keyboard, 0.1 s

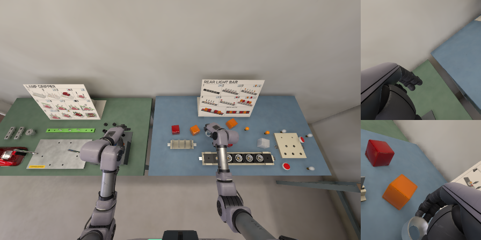R 203 825 267, 0 100 1, -50 -1 87, 39, tips 15 19 125, 23 73 125, 5 74 125, -12 41 59, -27 37 55. L -309 661 181, 0 100 0, 0 0 -100, 96, tips 15 12 123, 26 -105 124, 5 -106 125, -16 -106 122, -40 -102 103. Base. Head 0 66. Camera 892, 0 91 41, 100 0 0

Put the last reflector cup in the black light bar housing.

R> d7 r1 s20 e1 x15 thumb 0 1 0 ring 0 0 -1
